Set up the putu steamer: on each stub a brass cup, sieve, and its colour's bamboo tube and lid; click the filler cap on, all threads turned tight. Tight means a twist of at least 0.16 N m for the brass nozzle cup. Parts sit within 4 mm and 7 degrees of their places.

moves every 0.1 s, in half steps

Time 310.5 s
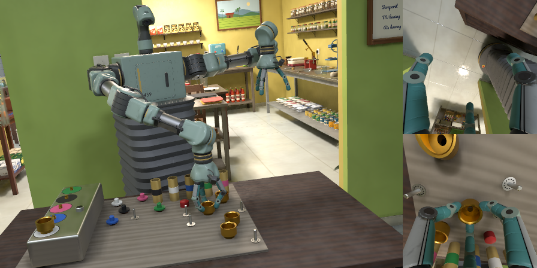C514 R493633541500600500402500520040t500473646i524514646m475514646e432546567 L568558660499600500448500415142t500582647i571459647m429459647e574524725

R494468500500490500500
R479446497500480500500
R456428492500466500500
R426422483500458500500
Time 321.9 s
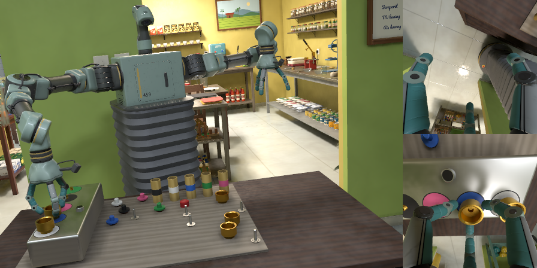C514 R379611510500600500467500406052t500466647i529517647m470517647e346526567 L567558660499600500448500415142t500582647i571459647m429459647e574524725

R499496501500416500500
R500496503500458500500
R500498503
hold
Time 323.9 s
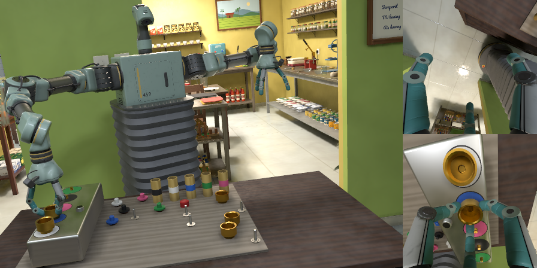C514 R379611510500600500423500564040t500473646i526513646m476514646e345528568 L567558660499600500448500415142t500582647i571459647m429459647e574524726

R497496506500628500500e507500498
R497496506501628501500
R500496506501628501500
R500496506500628500500i480492492
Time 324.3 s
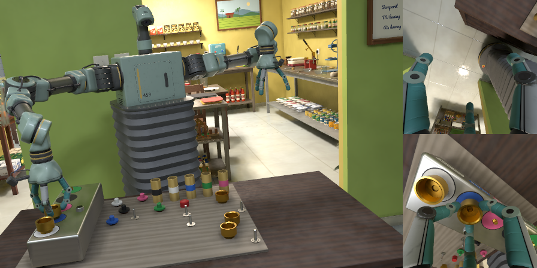C514 R379611510500600500481500598040t500472646i525512646m475514646e345528568 L567558660499600500448500415142t500582647i571459647m429459647e574525725

R500496506500628500500
R500496506501628499500
R500496506501630499500
R500496506501630499500
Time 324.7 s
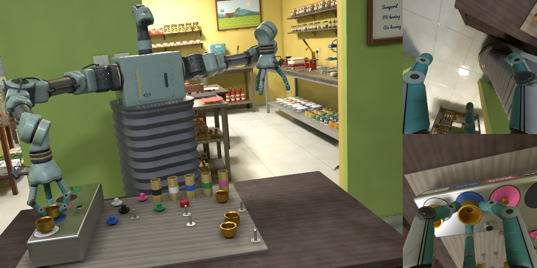C514 R379611510500600500564500577040t500472646i524513646m475513646e344529568 L567558660499600500448500415142t500582647i571459647m429459647e574524725

R500496506500628500500
R500496506501628501500
R502496504500628500500
R502496504501628499500e504500498
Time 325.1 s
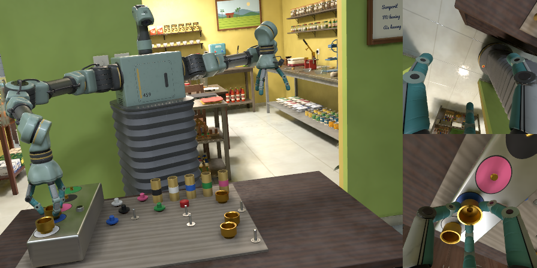C514 R379611510500600500600500510040t500472646i524513646m474513646e344531568 L567558660499600500448500415142t500582647i571459647m429459647e574524725

R502496504501628499500
R502496504501628499500i482490492m520491491
R502496504500628500500
R500496503500628500500
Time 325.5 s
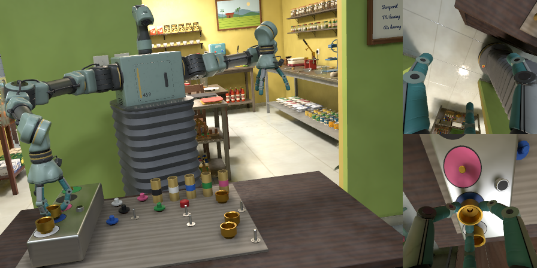C514 R379611510500600500577500437040t500473646i524513646m475514646e344531568 L567558660499600500448500415142t500582647i571459647m429459647e574524725

R500496503500622500500
R500496503500586500500
R500496503500544500500
hold
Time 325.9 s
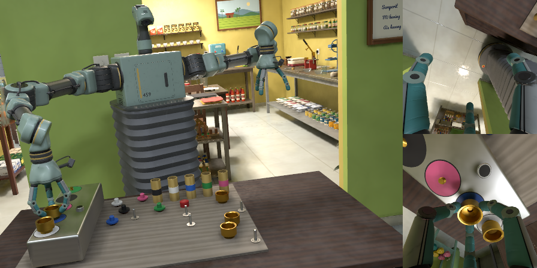C514 R379611510500600500540500408040t500473645i525513646m475514646e344533569 L567558660499600500448500415142t500582647i571459647m429459647e574524725

hold
hold
R500496503500496500500t500511496i486492494m515493494
R500496503500486500500t500504499i495497498m505497498
R500496503500452500500t500499500i501500500m499500500
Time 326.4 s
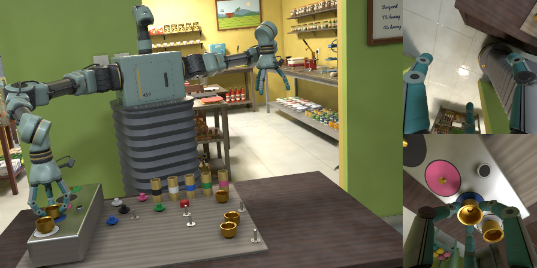C514 R379611510500600500542500409041t500472646i525514646m474514646e344533568 L567558660499600500448500415142t500582647i571459647m429459647e574524725

R500496503500412500500t500498500i502501500m499501500
R500496503500384500500t500497500i503501500m498502500
R500498503500374500500
R500498503500372500500
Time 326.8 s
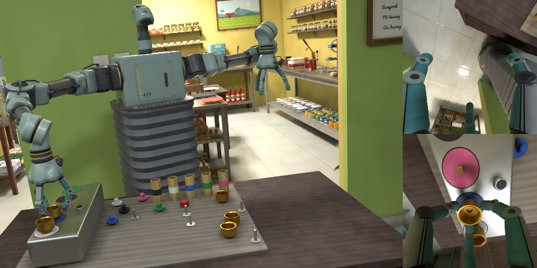C514 R379611510500600500586500450047t500469646i527515646m471516646e344532568 L567558660499600500448500415142t500582647i571459647m429459647e574524725

R499498501500372500500i501501500
R499496501500372500500t500499500i501501500e508488494
R499496501500372500500t500498500
R500496503500372500500i501501500
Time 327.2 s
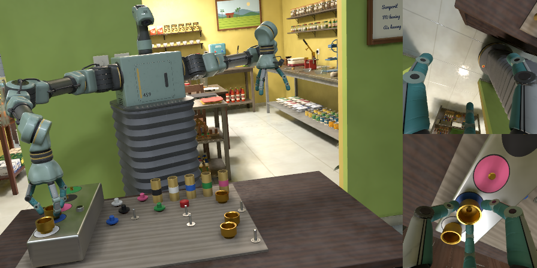C514 R379611510500600500597500525049t500468646i529516646m471516646e344530568 L567558660499600500448500415142t500582647i571459647m429459647e574524725

R500498503500372500500
R500498503500372500500m499501500
R499498501500372500500
R499496501499372499500
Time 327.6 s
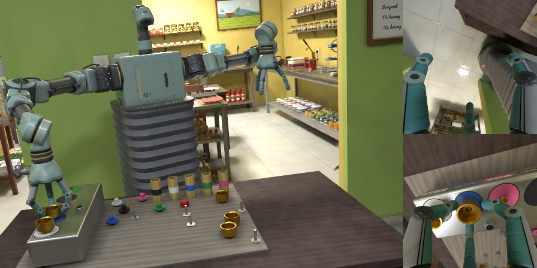C514 R379611510499600500551500586051t500467646i529516646m471517646e345529568 L567558660499600500448500415142t500582647i571459647m429459647e574524725

R499496501499372499500
R497498503500372500500
R499498504500372500500e510492495
R500498503500372500500
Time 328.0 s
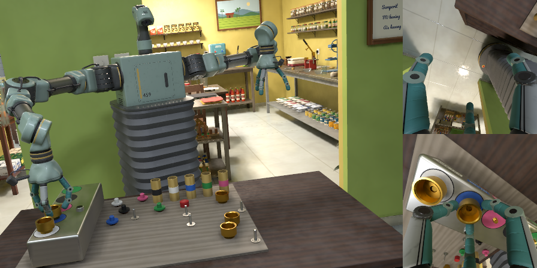C514 R379611510500600500475500597051t500467646i529517646m470517646e345529568 L567558660499600500448500415142t500582647i571459647m429459647e574524725

R499496501500372500500
R499498501500372500500t500499500
R499498501500372500500
R499498501500370500500
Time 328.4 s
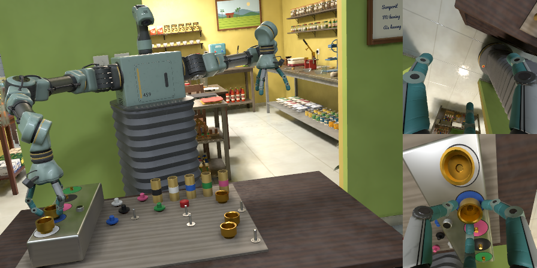C514 R379611510500600500414500551052t500466646i529517646m470517646e345527567 L567558660499600500448500415142t500582647i571459647m429459647e574524725

R499496501499370499500
R500496503499372499500
R499498504500372500500
R499498504500372500500
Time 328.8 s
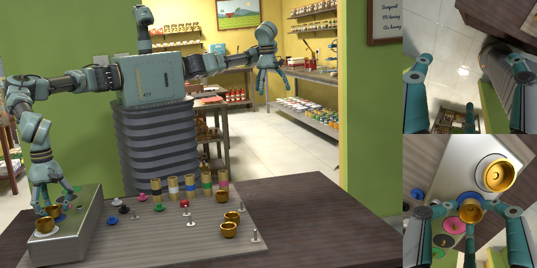C514 R379611510500600500403500475052t500466646i529517646m470517646e345527568 L567558660499600500448500415142t500582647i571459647m429459647e574524725

R499498501500372500500e512492492
R499496501500372500500
R499496501500372500500
R500498503500372500500
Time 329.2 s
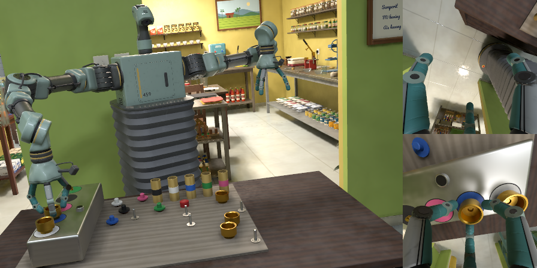C514 R379611510500600500449500414052t500466646i529517646m470517646e346525567 L567558660499600500448500415142t500582647i571459647m429459647e574524725

R500498503500378500500
R499498501500416500500
R499496501500456500500
hold
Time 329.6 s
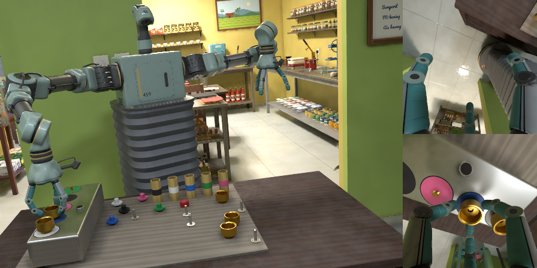C514 R379611510500600500501500400052t500466646i529517646m470517646e346525567 L567558660499600500448500415142t500582647i571459647m429459647e574524725

hold
hold
R500498503500504500500t500503500i497499500m503498500
R500498503500514500500i496498500m504498500
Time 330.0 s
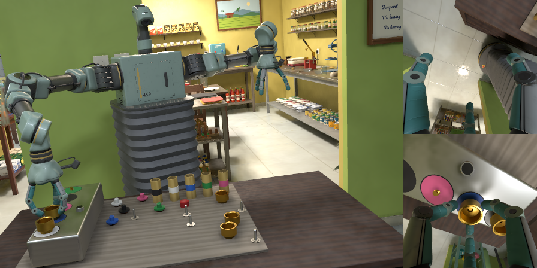C514 R379611510500600500503500400049t500467646i528516646m472516646e346525567 L567558660499600500448500415142t500582647i571459647m429459647e574524725

R500498503500550500500t500504500m504498500
R499498501500588500500t500503500i496498500m504498500
R499498501500616500500t500503501i500500501m499500500
R497498503500626500500t500500501i498499499m502498499
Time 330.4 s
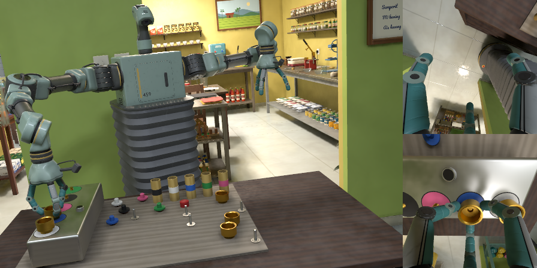C514 R379611510500600500452500412044t500471647i527515647m473516647e346526567 L567558660499600500448500415142t500582647i571459647m429459647e574524725

R499498504500628500500t500504499i491495497m508495497
R499498504500628500500t500511496i483491493m516490494e504500498
R497498503500628500500t500515494i478489490m520488491
R499496504500630500500t500513494
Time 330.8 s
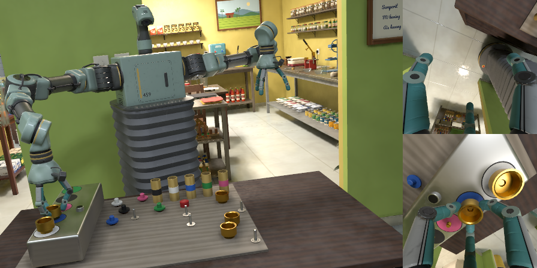C514 R379611510500600500404500471040t500473646i526512646m476515646e346526567 L567558660499600500448500415142t500582647i571459647m429459647e574524725

R499496504500630500500
R499496504500630500500i478491491
R499496504500628500500m517489492
R499496504500628500500t500513495i478492491
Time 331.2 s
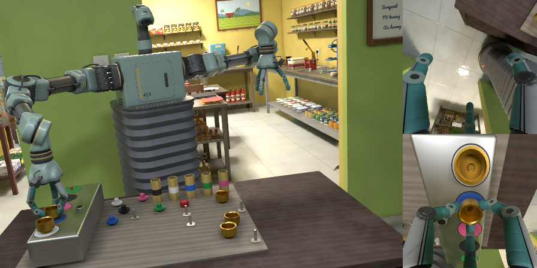C514 R379611510500600500412500548040t500472645i526512646m477514646e345527567 L567558660499600500448500415142t500582647i571459647m429459647e574524725

R499496504500628500500
R499496504500628500500
R499496504500630500500
R499496504500630500500e504504498
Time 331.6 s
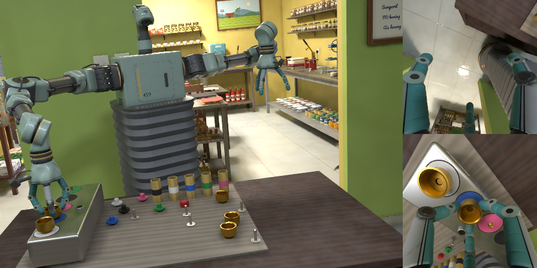C514 R379611510500600500472500596040t500472646i526512646m476514646e345529568 L567558660499600500448500415142t500582647i571459647m429459647e574524725

R499496504500630500500
R499496504500628500500
R500496506500628500500
R500496506500628500500
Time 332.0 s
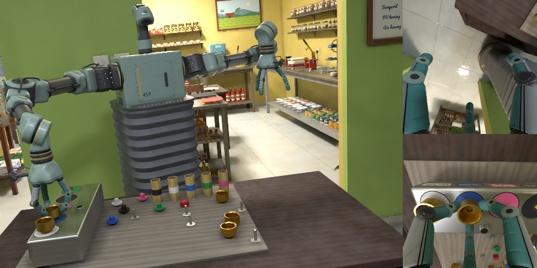C514 R379611510500600500548500588040t500472646i525512646m476513646e345529568 L567558660499600500448500415142t500582647i571459647m429459647e574524726

R500496506500628500500
R499496504501628499500e507504493
R499496504501630499500
R500496506500630500500
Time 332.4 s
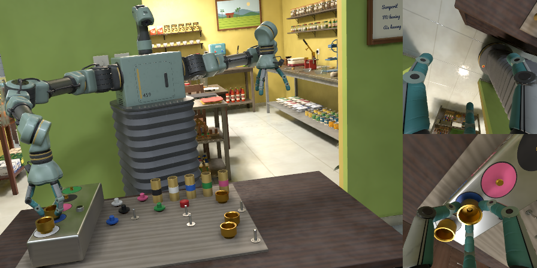C514 R379611510500600500596500529040t500472646i525512646m475513646e344530568 L567558660499600500448500415142t500582647i571459647m429459647e574525725

R500496506500630500500
R500496506500628500500
R499496504501628499500
R500496503501628499500
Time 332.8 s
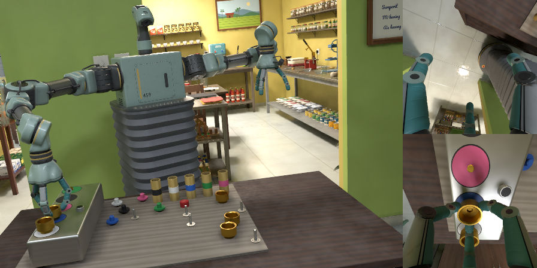C514 R379611510500600500588500453040t500472646i525513646m475513646e344532568 L567558660499600500448500415142t500582647i571459647m429459647e574525725

R500496503501628499500i481491491m520491491
R500496503500622500500
R499496504500586500500
hold
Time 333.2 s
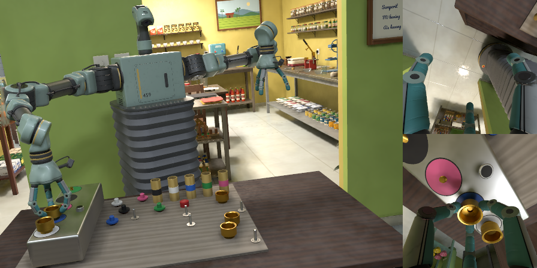C514 R379611510500600500542500409040t500473645i526513646m476514646e343533569 L567558660499600500448500415142t500582647i571459647m429459647e574525725

hold
R500496503500502500500
hold
Rt500509497i484493494m514492494
R502496504500496500500t500503499i494498498m505497498
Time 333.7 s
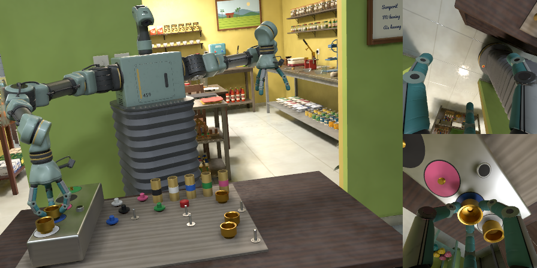C514 R379611510500600500539500408040t500473646i526513646m476515646e343534569 L567558660499600500448500415142t500582647i571459647m429459647e574525725

R500496503500488500500t500499500i501500500m499500500e510494493
R500496503500452500500t500498500i502501500m499501500
R500496503500414500500t500497500i503501500m498502500
R500498503500386500500
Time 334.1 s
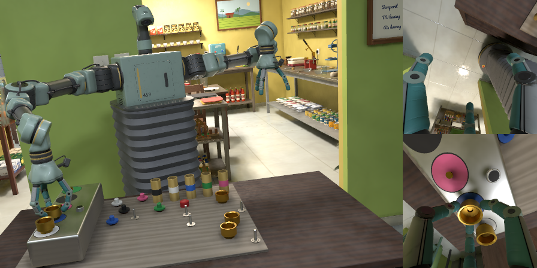C514 R379611510500600500568500426047t500470646i528514646m472516646e344532568 L567558660499600500448500415142t500582647i571459647m429459647e574524725

R500498503500378500500
R499498501500376500500
R499496501500376500500
R500496503500374500500
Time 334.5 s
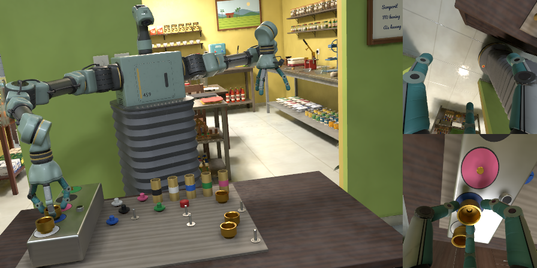C514 R379611510500600500600500493048t500469646i529515646m472517646e344532568 L567558660499600500448500415142t500582647i571459647m429459647e574524725

R500498503500374500500t500499500i500501500
R500498503500374500500t500498500i500502500m499500500e508490494
R499498501500376500500
R499496501500376500500
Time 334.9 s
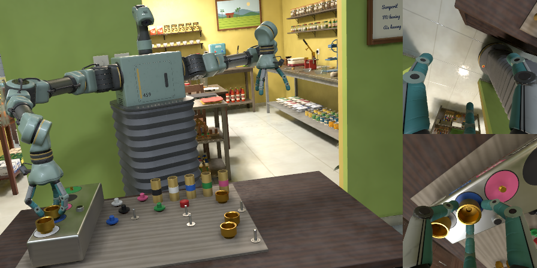C514 R379611510500600500577500564050t500467646i529516646m471517646e345530568 L567558660499600500448500415142t500582647i571459647m429459647e574524725

R499498501500374500500
R499496501499374499500t500499501
R499496501499374499500
R500498503500376500500
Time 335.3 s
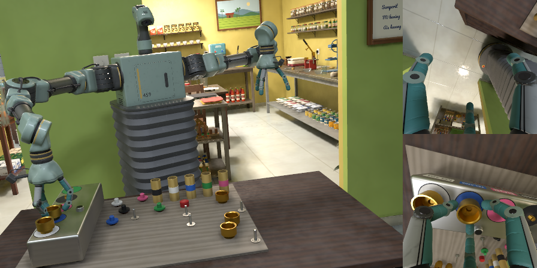C514 R379611510500600500511500599051t500466647i529516646m471517646e345529568 L567558660499600500448500415142t500582647i571459647m429459647e574524725

R500498503500376500500
R500498503500374500500
R499496501500374500500e508492497
R497498503500374500500
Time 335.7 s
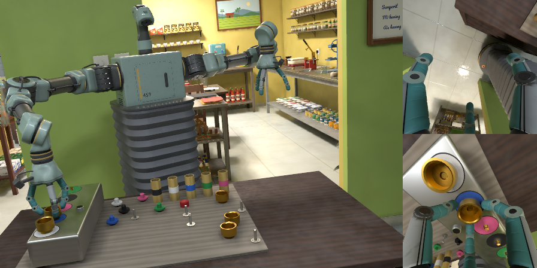C514 R379611510500600500439500579051t500466647i529516646m471517646e345528567 L567558660499600500448500415142t500582647i571459647m429459647e574524725

R499496501499376499500
R497498503499376499500
R499498501500382500500
R500498503500418500500
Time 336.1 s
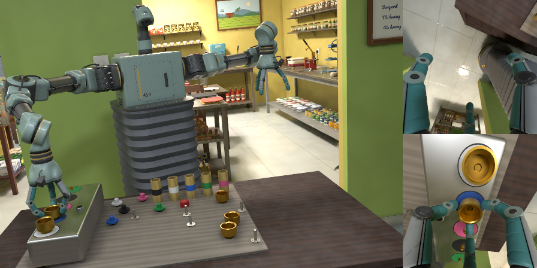C514 R379611510500600500403500525051t500466647i529516646m471517646e345527568 L567558660499600500448500415142t500582647i571459647m429459647e574524725

R500496503500458500500
hold
hold
hold
R499498501500504500500t500505500i497498500m503498500
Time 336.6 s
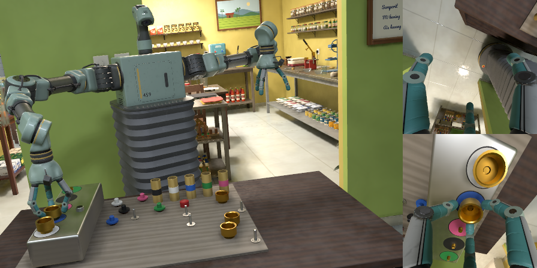C514 R379611510500600500400500507051t500466647i529517646m471517646e345527567 L567558660499600500448500415142t500582647i571459647m429459647e574524725

R499498501500514500500i496498500
R500498503500548500500t500505500i496498500m503498500
R500498503500588500500t500503500i500501500m503498500
R500498503500614500500t500504498i495498498m504498499e506502497
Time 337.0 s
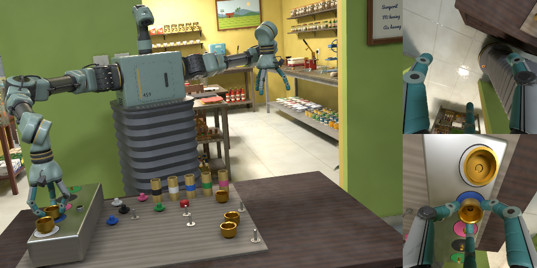C514 R379611510500600500405500532044t500471647i528515647m474515646e345528567 L567558660499600500448500415142t500582647i571459647m429459647e574524725

R497498503500624500500t500510496i486493495m511494496
R497498503500628500500t500516494i478488491m517490492
R497498503500628500500t500516494i478489491m518490492
R497496503500628500500
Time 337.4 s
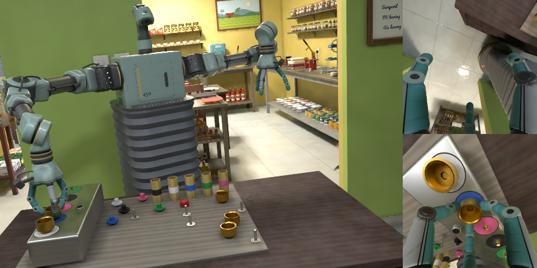C514 R379611510500600500453500589040t500472646i525514646m476513645e345528568 L567558660499600500448500415142t500582647i571459647m429459647e574524726

R499496504500628500500
R499496504500628500500i480489491
R499496504500628500500m518492492e505504494
R499496504500628500500
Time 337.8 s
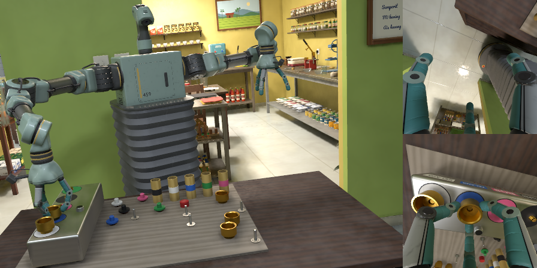C514 R379611510500600500529500596040t500472646i525514646m476513645e345529568 L567558660499600500448500415142t500582647i571459647m429459647e574524726

R499496504500628500500
R499496504501628499500
R499496504501628499500
R499496507501628499500
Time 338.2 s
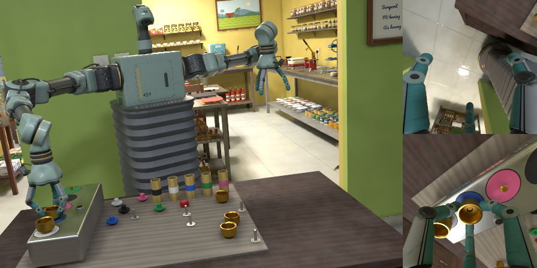C514 R379612509500600500588500548040t500472646i525513646m476514645e344531568 L567558660499600500448500415142t500582647i571459647m429459647e574524726

R499496507501628501500
R499496507501630501500e506504497
R500496506500622500500i478494491m516486492
R500496503500586500500i477499491m514480491
